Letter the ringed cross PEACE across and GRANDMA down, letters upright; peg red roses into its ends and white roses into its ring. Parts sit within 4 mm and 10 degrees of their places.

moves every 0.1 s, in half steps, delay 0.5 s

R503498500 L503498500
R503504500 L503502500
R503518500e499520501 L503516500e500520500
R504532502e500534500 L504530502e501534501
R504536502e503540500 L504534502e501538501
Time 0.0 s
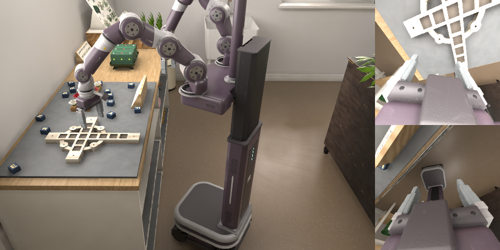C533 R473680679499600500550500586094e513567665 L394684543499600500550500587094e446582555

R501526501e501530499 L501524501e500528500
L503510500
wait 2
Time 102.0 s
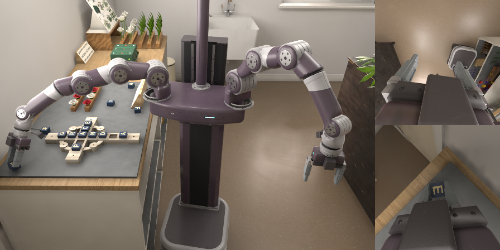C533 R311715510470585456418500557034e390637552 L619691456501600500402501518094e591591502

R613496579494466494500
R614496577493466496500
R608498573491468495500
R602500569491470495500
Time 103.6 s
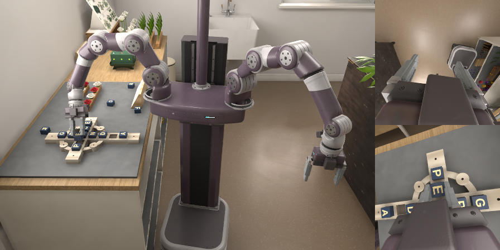C533 R370708552506580440400508500034e407606581 L620691456500600499402501518094e591591502

R499510504
R498506506
R501512503508500509500
R503516499516500516500
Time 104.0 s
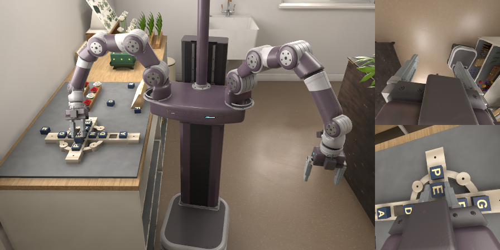C533 R370711552506580441400507499034e406608580 L620691456500600499402500518094e591591502

R503512499515500513500
hold
hold
hold
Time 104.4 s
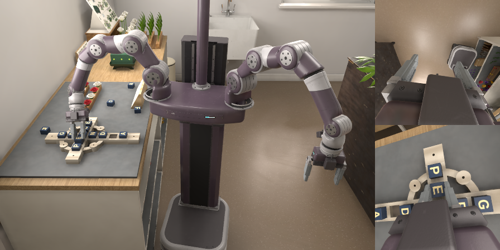C533 R370714552505581441400506500034e405611581 L620691456500600499402500518094e591591502

R502502501498500499515
hold
hold
hold
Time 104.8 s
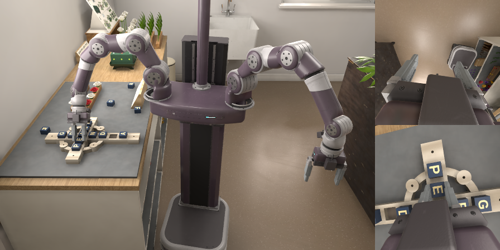C533 R370715552499585448400499500034e408609578 L620691456500600499402500518094e591591502

R499488502
R497470503503502499500
R484462510506512494500
R468470521511528487500
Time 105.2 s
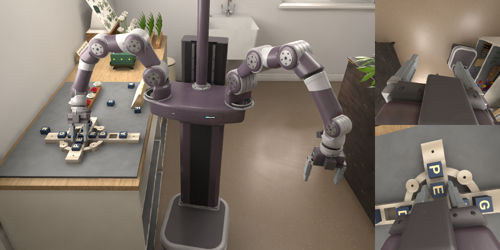C533 R370716552499585447400499500049e408609578 L620691456500600499402500518094e591591502

R445480533515544480500
R427488541519558475500
R417492547523568476500
R416496550524574478500
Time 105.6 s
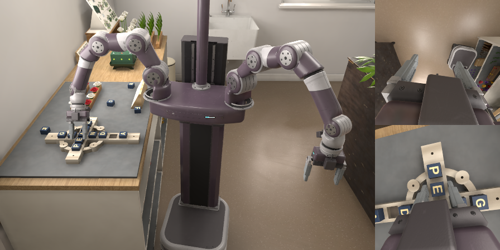C533 R369712552499586448400500502049e408607578 L620691456500600499402501518094e591591502

R416498550521576480500
R416502550520578483500
R414504550521578488500
R414504550521578492500
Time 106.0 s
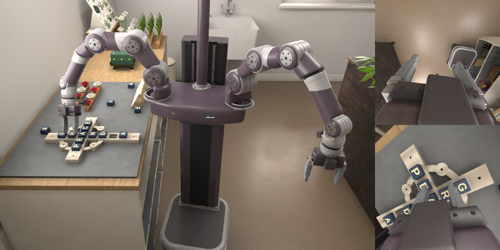C533 R357708559497591459408513537049e405604578 L620691456500600499402500518094e591591502

R417506548520578496500
R422508546517574499500
R434514540514562502500
R452520531511548504500
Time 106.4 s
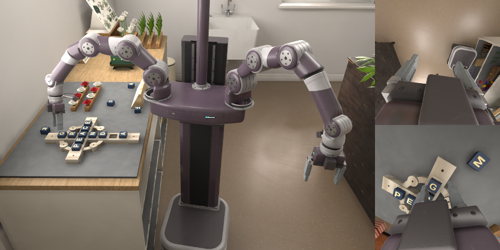C533 R339708570492597477445515582049e398608578 L620691456500600499402500518094e591591502

R470520520507530504500
R489516509
R499508502
R502502501500500500500
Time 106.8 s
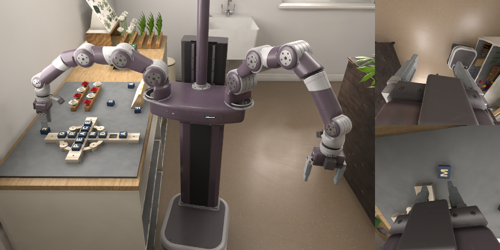C533 R322710580488599495497504600049e391619577 L620691456500600499402500518094e591591502

hold
hold
hold
hold
